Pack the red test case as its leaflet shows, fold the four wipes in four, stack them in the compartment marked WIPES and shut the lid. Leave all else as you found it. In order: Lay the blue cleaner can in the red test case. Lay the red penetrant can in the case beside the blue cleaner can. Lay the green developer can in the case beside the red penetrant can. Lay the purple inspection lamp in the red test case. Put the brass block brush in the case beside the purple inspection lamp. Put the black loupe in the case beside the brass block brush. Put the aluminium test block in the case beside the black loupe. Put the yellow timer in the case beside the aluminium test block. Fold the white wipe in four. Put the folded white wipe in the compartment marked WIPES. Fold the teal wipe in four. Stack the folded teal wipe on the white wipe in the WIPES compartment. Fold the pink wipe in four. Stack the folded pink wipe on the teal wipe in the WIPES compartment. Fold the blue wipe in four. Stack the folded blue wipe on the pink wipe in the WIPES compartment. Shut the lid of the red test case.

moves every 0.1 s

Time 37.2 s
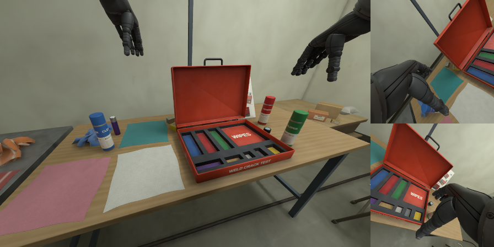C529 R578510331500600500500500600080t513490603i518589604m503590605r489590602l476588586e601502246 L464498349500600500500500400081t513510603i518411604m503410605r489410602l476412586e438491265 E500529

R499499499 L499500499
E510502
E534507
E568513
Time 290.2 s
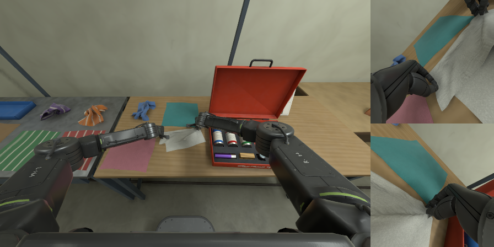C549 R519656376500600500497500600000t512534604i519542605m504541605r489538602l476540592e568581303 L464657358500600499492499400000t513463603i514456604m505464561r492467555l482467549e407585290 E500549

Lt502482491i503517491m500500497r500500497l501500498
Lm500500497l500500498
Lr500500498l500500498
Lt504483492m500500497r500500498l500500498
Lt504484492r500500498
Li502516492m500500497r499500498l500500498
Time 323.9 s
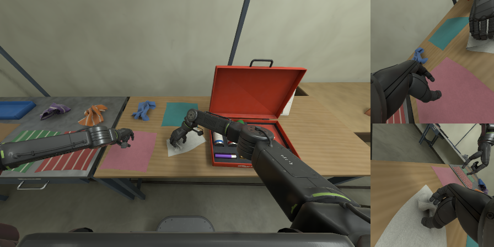C549 R491654344499600499408499460042t513512604i518567605m503567605r489567602l477568592e555586302 L430635335500600500483500401015t513480605i512441606m505463562r492466556l482467550e377559264 E500549

R501509499
R500508498
R501506499
R501505499
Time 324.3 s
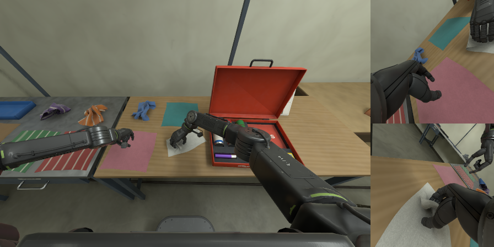C549 R491657344499600499408499460042t513512604i518567605m503567605r489567602l476569592e554587302 L430635335500600500483500401015t513480605i512441606m505463562r492466556l482467550e377559264 E500549

R501503499
hold
hold
hold
R500502498t500494500i500506500m500506500r500505500l500506500
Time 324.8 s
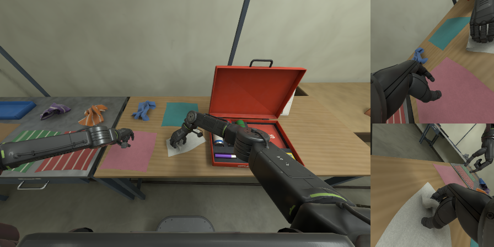C549 R491657345499600499408499460042t513512604i518567605m503567605r489567602l476569592e553587302 L430635335500600500483500401015t513480605i512441606m505463562r492466556l482467550e377559264 E500549

R499502498t500486500i500514500m500514500r500511500l501508499
R498502497t500484500i500515500m500515500l501507499
R498502497t500484499i500512498m500513499
R498502497t500488499i500501500
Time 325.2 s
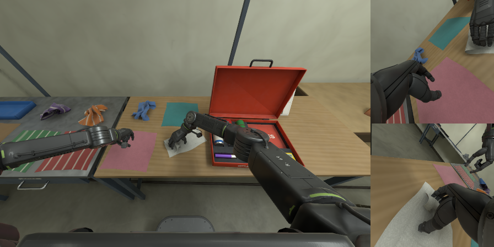C549 R490657344499600499408499460071t513498604i518582605m503581604r489578602l477577591e553587302 L430635335500600500483500401015t513480605i512441606m505463562r492466556l482467550e377559264 E500549

R498501497t500497500i500499500m500503500r500499500l500501500
R497501497t500512501i500494501m500496501r500497500l500499501
R497501497t501522500i500491501m500492501
R497501497t501527499i500489501m500491500
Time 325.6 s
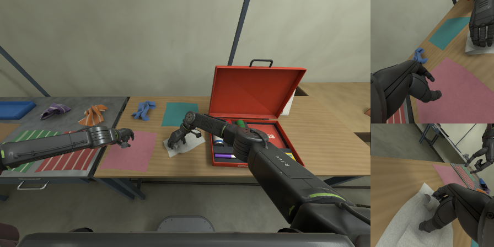C549 R489657344499600499408499460063t512502605i518577606m503579605r489576602l477577591e552587302 L430635335500600500483500401015t513480605i512441606m505463562r492466556l482467550e377559264 E500549

Ri500491501m500493500r500498500l500498501
Rt501513499i500493500m500493500r500494500l500494501
Rt500505499i500494499m500493500r500490500l500490500
Rt500499500m500493500r500490500l500491500
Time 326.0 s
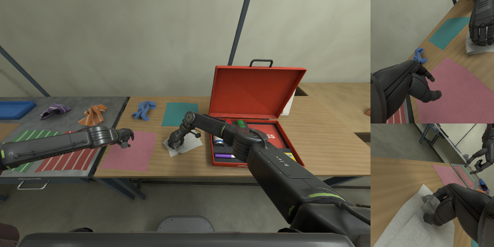C549 R488657343499600499408499460034t513521604i518568606m503569605r489568602l477568592e552588302 L430635335500600500483500401015t513480605i512441606m505463562r492466556l482467550e377559264 E500549

Rt500499500i500495499m500494500r500492500l500493499
Rt500498500r500494500
Rm500497500l500497500
Rt500498501r500497500l500498500
Rt500497501
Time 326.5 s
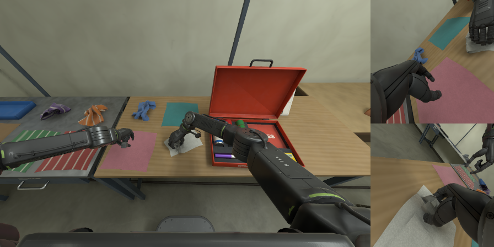C549 R488657343499600499408499460030t513521604i518564605m503564605r489560602l477561591e552588302 L430635335500600500483500401015t513480605i512441606m505463562r492466556l482467550e377559264 E500549

Rl500498500
Rr500499500
hold
R502500499l500501500e499496502
R502498499t500495501i500501501m500501501r500503500l500503500e501496502
R502495499t500493501m500502501r500506500l500506500
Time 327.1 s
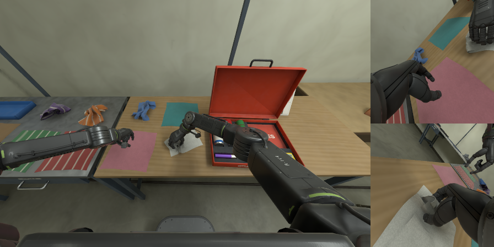C549 R488657343499600499408499460031t513520604i518564605m503564605r489559602l477561592e552587302 L430635335500600500483500401015t513480605i512441606m505463562r492466556l482467550e377559264 E500549

R501492498t500493500i500501500r500507500l500506500
R501487498t500493500i500503500m500504500r500507500l500507500
R501484498t500493500i500506500m500506500r500507500l500507500
R501481499i500505500
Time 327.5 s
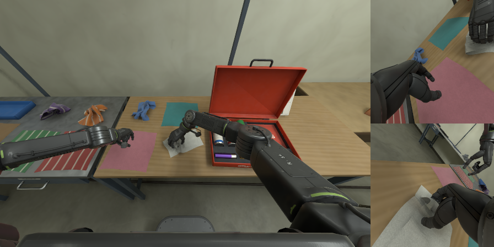C549 R488655343499600499408499460042t513512604i518567606m503567606r489567602l477569592e554585303 L430635335500600500483500401015t513480605i512441606m505463562r492466556l482467550e377559263 E500549

R501481499500501500500
R502482499500502500500
R503484500500505500500
R505487502500510500500
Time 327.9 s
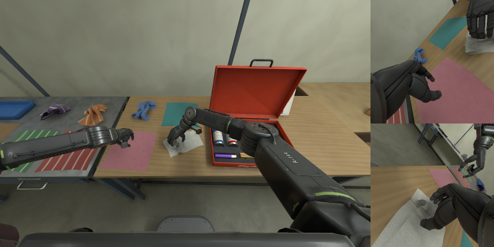C549 R489648343499600499407499462050t513508604i518571605m503571606r489571602l477573592e558582304 L430635335500600500483500401015t513480605i512441606m505463562r492466556l482467550e377559264 E500549

R508492503500515500500
R510495504500518500500
R511497505500520501500e522495498
R512498505500521501500
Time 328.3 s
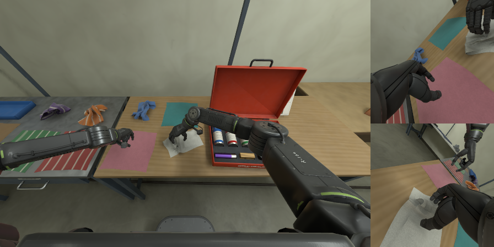C549 R491646345500600499402499480050t513508604i518571605m503571606r489571602l477573592e565581303 L430635335500600500483500401015t513480605i512441606m505463562r492466556l482467550e377559264 E500549

R512498505500522501500
R511498505500522500500
R511498505500522500500
R511499505501521500500
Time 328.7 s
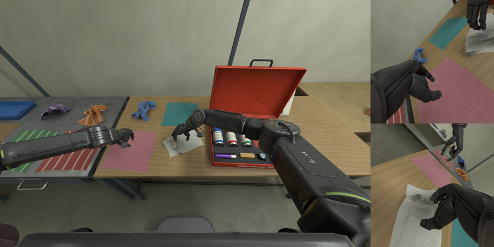C549 R494646347499600499400499505050t513508604i518571605m503571606r489571602l477573592e572579303 L430635335500600500483500401015t513480605i512441606m505463562r492466556l482467550e377559264 E500549

R511499505501521500500
R512498505500521500500
R511498505500522500500e511487501
R512498505500522500500e510486501
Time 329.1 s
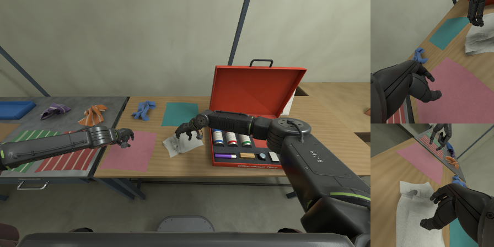C549 R498646349500600500404500529050t513508604i518571605m503571606r489571602l477573592e577576302 L430635335500600500483500401015t513480605i512441606m505463562r492466556l482467550e377559264 E500549

R511498505500521501500e508487501
R511498505500521501500e508490500
R511499504500521500500
R511498504500522500500
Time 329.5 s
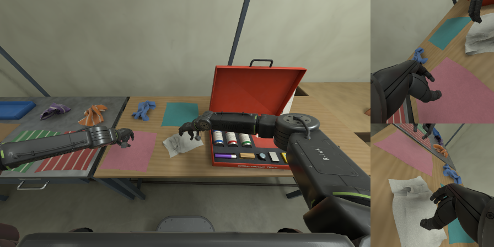C549 R501645351499600500414499551050t513508604i518571605m503571606r489571602l477573592e579572302 L430635335500600500483500401015t513480605i512441606m505463562r492466556l482467550e377559264 E500549

R512498505500523500500
R512498505500523500500
R511498506501522500500
R510498505501520500500
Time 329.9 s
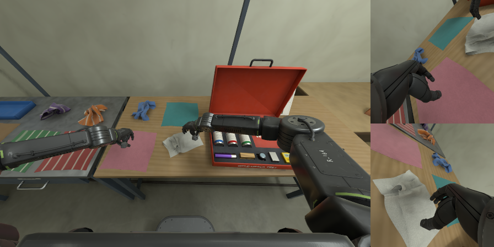C549 R505645353500600500429499571050t513508604i518571605m503571606r489571602l477573592e582573301 L430634335500600500483500401015t513480605i512441606m505463562r492466556l482467550e377559264 E500549

R509499504500517500500
R506499502500512500500
hold
R502499500
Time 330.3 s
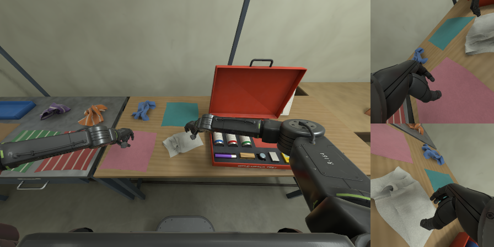C549 R507645354500600500441499581050t513508604i518571605m503571606r489571602l477573592e583576300 L430634335500600500483500401015t513480605i512441606m505463562r492466556l482467550e377559264 E500549

hold
hold
hold
R500502499 L510501499499502501500
R500505498 L519503498498505501500
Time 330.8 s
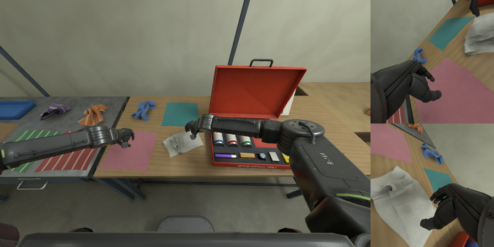C549 R507645355500600501442499581050t513508604i518571605m503571606r489571602l477573592e583576300 L431635335500600499482499402015t513480605i512441606m505463562r492466556l482467550e377559264 E500549

R501509498 L531506498497508502500
R502511498 L540508497496510502500e517503531
R502513498 L546509497495512502500e522504536
R501514498 L549509497495512502500e524504537
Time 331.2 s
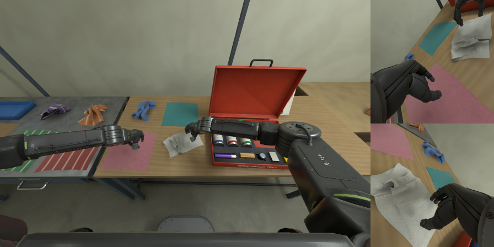C549 R507649354500600501442500581050t513508604i518571605m503571606r489571602l477573592e582578299 L443638334497600495471494404015t513480605i512441606m505463562r492466556l482467550e381560272 E500549

R501514498 L549509497495512502500e527505537
R501513498 L549510496495512502500e530506537
R501513498501501501500 L549510496494513503500e532506536
R501512498 L549510496494513503500e534505535
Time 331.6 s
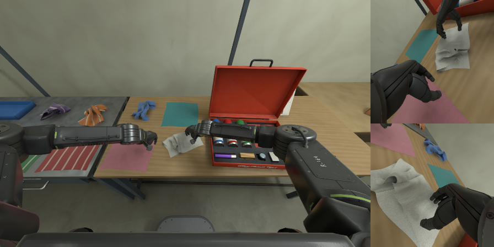C549 R508653354500600501442499581050t513508604i518571605m503571606r489571602l477573592e581580299 L457641333494599490460488409015t513480605i512441606m505463562r492466556l482467550e390562284 E500549

R501510498 L549510497495513502500e536506533
R501508498 L548510496495512502500e537504531
R500507499 L543511497496510502500
R500505499 L536512497496508501500
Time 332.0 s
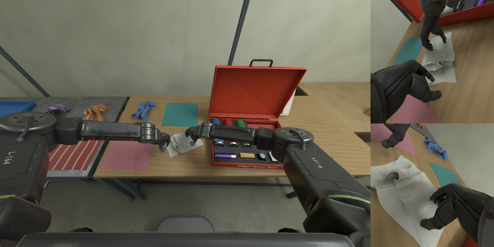C549 R507656354499600501443498582050t513508604i518571605m503571606r489571602l477573592e580583298 L472645332489598485449481416015t513480605i512441606m505463562r492466556l482467550e402563294 E500549

R500504499 L527514498498506501500
R500503499 L519515498499503500500
L513515498
L509515499
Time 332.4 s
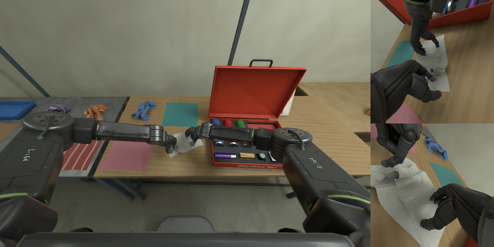C549 R507657354499600501443498582050t513508604i518571605m503571606r489571602l477573592e580583298 L480650332488598483445479419015t513480605i512441606m505463562r492466556l482467550e409567299 E500549

L506513499
L504511500500500500500
L502509500
L501508499
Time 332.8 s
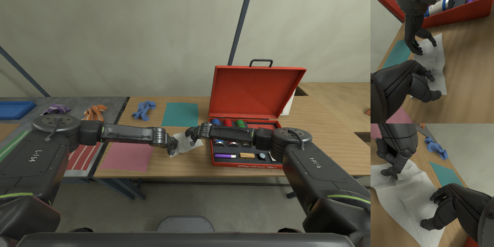C549 R507657354499600501443499582050t513508604i518571605m503571605r489571602l477573592e580583298 L481654332488598483445479419015t513480605i512441606m505463562r492466556l482467550e411570299 E500549

L500507499
L500506499
Rt500501500m500500499 L500505499
L501504499
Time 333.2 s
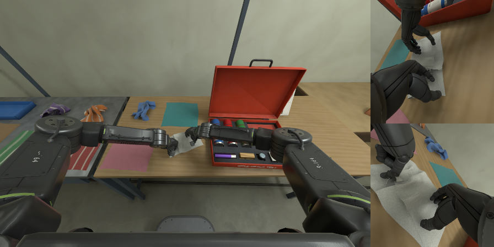C549 R507657354499600501443499582050t513508604i518571605m503570605r489571602l477573592e580583298 L481656332488598483445479419015t513480605i512441605m505463562r492466556l482467550e411571299 E500549

hold
L500502499
Rt500501501m500500501
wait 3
Li501499500
Ri500499500m500499500r500498500l500498500
Rt501506500i500496500m500498500r500494500l500494500 L498501498
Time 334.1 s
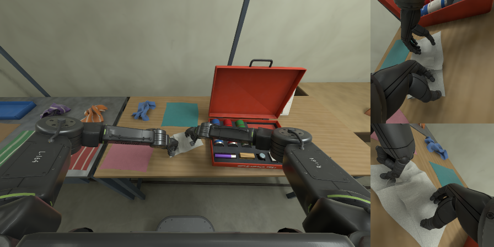C549 R507657354499600501443499582049t512508605i518570605m503570606r489570602l477571592e580583298 L482656332488598484445480419015t513480605i513442605m505463562r492466556l482467550e411572299 E500549

Rt501513498i500493499m500496499 L496501497
Rt501516498i500492499m500495499r500496500 L494501495i500498501
Rt501512498m500495499r500495500l500496500 L491501494
Rt500491501i500507501m500504501r500506500l500506500 L489501492
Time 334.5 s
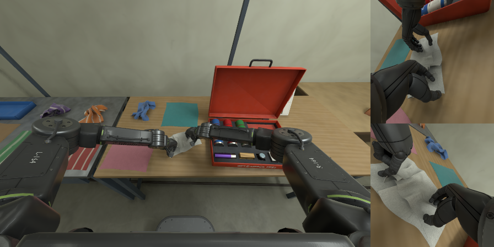C549 R507657354499600501442499582031t513520603i518562605m503565605r489564602l477565592e579583298 L480656331488598484445480419015t513480605i513441606m505463562r492466556l482467550e410572298 E500549

Rt500485501 L487502492i499499500
Rt500483501 L487502491
Rt500486500 L487502491
Rm500502500 L487501491i499499500e492496496
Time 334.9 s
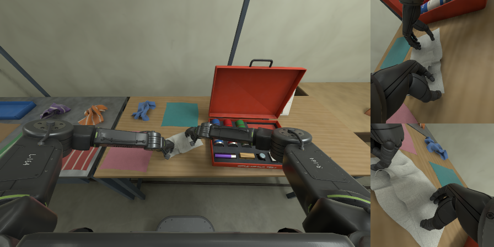C549 R507657354499600501442499582052t512506605i518571606m503570606r489571602l477573592e580583298 L476656329488598484445480419015t513480605i513441605m505463562r492466556l482467550e406571296 E500549

L487501492
L487501492
Rt500497500 L488501492
L488501492
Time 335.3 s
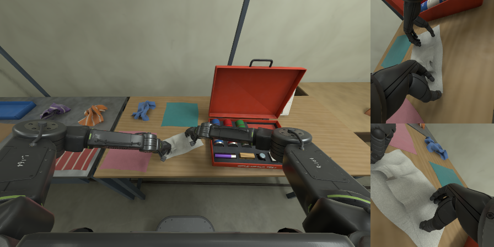C549 R507657354499600501442499582054t512504605i518571606m503571605r489571602l477573592e580583298 L472656326488598484445480419016t513480605i512440605m505463562r492466556l482467550e403570294 E500549

Rt501499500 L489502492
L490502493i500501500
Rt501500500 L491502494
Rt501501500 L493502495
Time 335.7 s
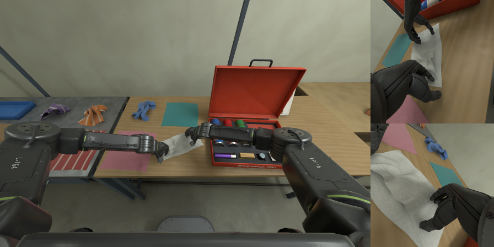C549 R507657354499600501442499582054t513505604i518571606m503571605r489571602l477573592e580583298 L469656325488598484445480419016t513480605i512441605m505463562r492466556l482467550e400570292 E500549

L495502496i500501500
Rt501502500
Rm500501499
Rt501503500
hold
Rt500504500m500499500
Rm500499501 L499501498
Rt500505500 L499497498
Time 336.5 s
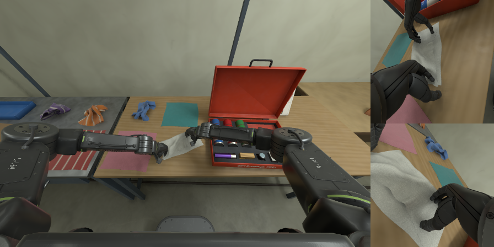C549 R507657354499600501442499582053t513506604i518571606m503571605r489571602l477573592e580583298 L469656324488598484445480419015t513480605i512441605m505463562r492466556l482467550e399570292 E500549

Ri500499499 L499493498
Rt501505500 L498487499500500500500
L495482500501499500500
Rt501505500i500501500 L485479501504496498500
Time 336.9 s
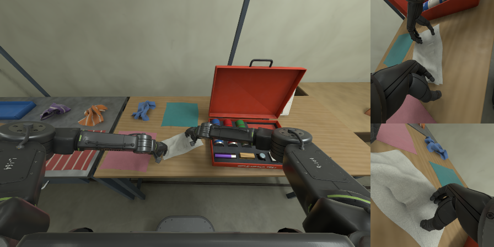C549 R507657354499600501442499582050t513507604i518570605m503571605r489571602l477573592e580583298 L468653324488598484445480419015t513480605i512441605m505463562r492466556l482467550e398568291 E500549

L473478501507493497500
Rt500505501 L460478502510490495500
R500502499 L452478502512488494500
L447478502514487494500e461491449
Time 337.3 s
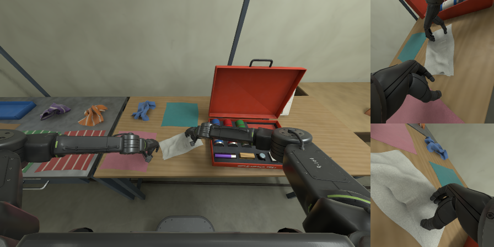C549 R507657354499600501442499582050t513508604i518571605m503571605r489571602l477573592e580583298 L459647325493599491451488414015t513480605i512441605m505463562r492466556l482467550e387565280 E500549

L445478502515486494500e464489446
Rt501504500 L445478502514486494500
L448479502514487494500
L455482502512488495500
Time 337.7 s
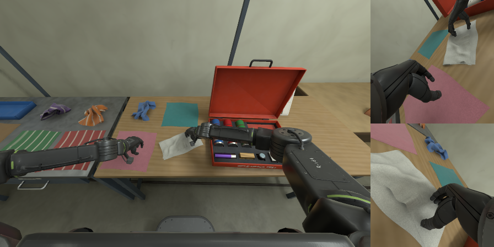C549 R507657354499600501442499582050t512508605i518571605m503571605r489571602l477573592e580583299 L440639327501600508466508406015t513480605i512441605m505463562r492466556l482467550e376562263 E500549

L464486501510491496500
Rt502503500 L477491501506494498500
hold
hold
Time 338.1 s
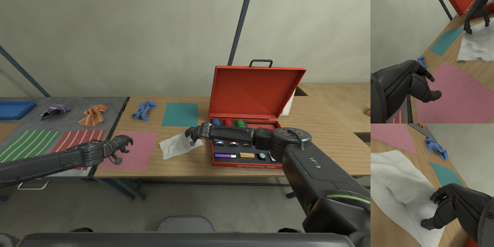C549 R507657354499600501442499582050t512508605i518571605m503571605r489571602l477573592e580583299 L430635328504598517475517405015t513480605i512441605m505463562r492466556l482467550e373560254 E500549

hold
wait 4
L502499500
Rt502503499
hold
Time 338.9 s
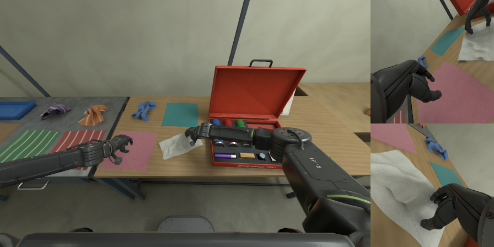C549 R507657354499600501442499582049t513509604i518571605m503571605r489571602l477573592e580583299 L430635328504598517475517405015t513480605i512441605m505463562r492466556l482467550e373560253 E500549

hold
Rt502503500
hold
R501502499500499500500t502502501
R501502498500497500500
R500502497500495500500t501501501
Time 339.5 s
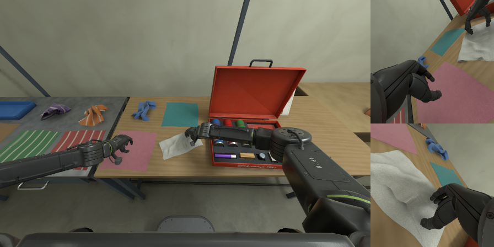C549 R507657354499600501441499581048t513510604i518571605m503571605r489571602l477573592e580583299 L430635328504598517475518405015t513480605i512441605m505463562r492466556l482467550e373560253 E500549

R499502496500492500500
R498502495500490500500
R497502494501487500500t501499500
R497502493501485501500t502499500
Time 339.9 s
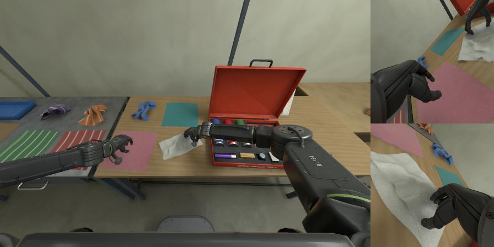C549 R506657353500600501432499573048t512510605i518571605m503571605r489571602l477573592e580581299 L430635328504598517475517405015t513480605i512441605m505463562r492466556l482467550e373560253 E500549

R497502492500484501500t502498500m501500499e496486508
R497503492500484501500
R497502492500484500500t503498500
R497502492500484500500t503497500m499500500
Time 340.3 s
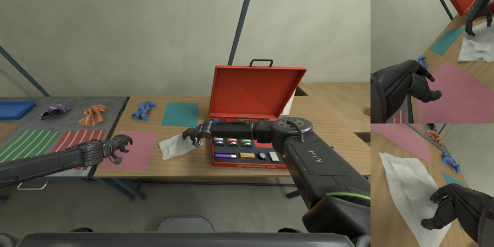C549 R505657351499600501420499559049t512509604i518571605m504571604r489571602l477573592e578576302 L430635328504598517475517405015t513480605i512441605m505463562r492466556l482467550e373560253 E500549

R497502492500484500500m499500501
R497502492500484501500t503498501
R497502492500484501500t504498501
R496502492500483501500
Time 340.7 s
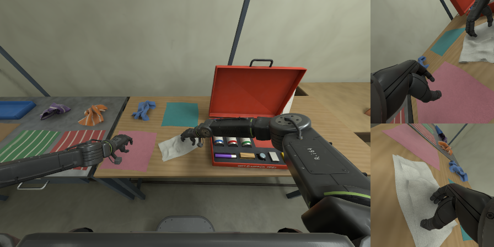C549 R504657349499600501410499544050t512507605i518571605m503570605r489571602l477573592e577573303 L430635328504598517475518405015t513480605i512441605m505463562r492466556l482467550e373560253 E500549

R496502491500483501500
R496502491500483501500
R496502491500483501500
R496502491500483501500t503501500m501501500
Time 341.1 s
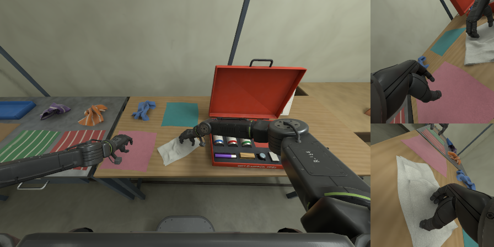C549 R502657347499600500404499526052t513505605i518571605m503570605r489571602l477573592e576577302 L430635328504598517475517405015t513480605i512441605m505463562r492466556l482467550e373560253 E500549

R496502491500483501500
R496502492500484501500t502503500
R496502492500484501500
R496502492500484501500t502504500
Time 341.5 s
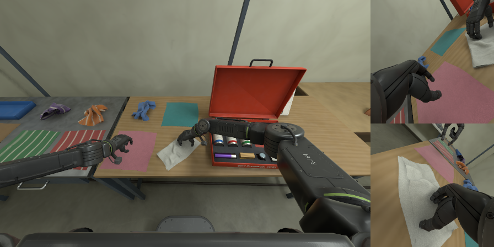C549 R501657345499600500400499508053t514505605i518571605m504571605r489571602l477573592e575581301 L430635328504598517475517405015t513480605i512441605m505463562r492466556l482467550e373560253 E500549

R496502492500483500500t501505500
R496502492500483500500t501506500e488505501
R496502492500484501500e488504501
R497502492500485501500m499501500
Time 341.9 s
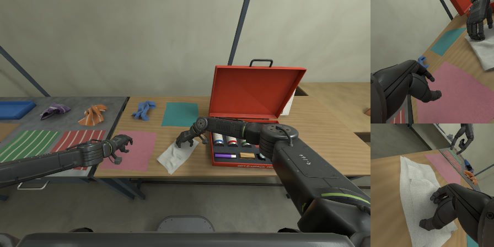C549 R499657343499600500400499492051t514507605i518571605m504571605r489571602l477573592e572582302 L430635328504598517475517405015t513480605i512441605m505463562r492466556l482467550e373560253 E500549

R497502493500488501500t500505499
R498502494500491501500
R499502496500494501500t500505500
hold
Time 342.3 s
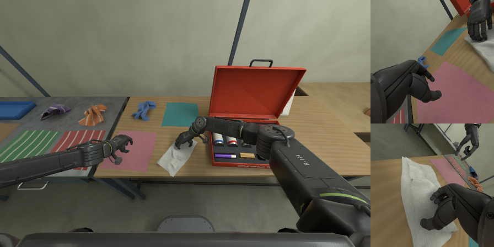C549 R498658342499600500402499481049t514509604i518571605m503571605r489571602l477573592e570583302 L430635328504598517475517405015t513480605i512441605m505463562r492466556l482467550e373560253 E500549

Rt499503501
hold
R501502499499500500500m501500500
hold
hold
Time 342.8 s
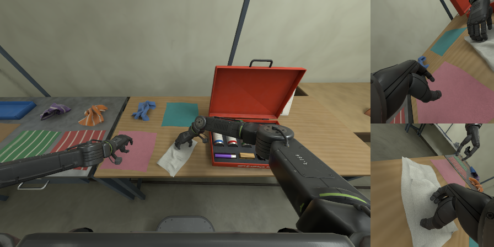C549 R498657342499600500402499480050t513509605i518571605m504571605r489571602l477573592e569583302 L430635328504598517475518405015t513480605i512441605m505463562r492466556l482467550e373560253 E500549

Rt499503500
Rm500499500 L506501498499501500500
L515503496497502501500
Rt498502500 L527506494494504502500
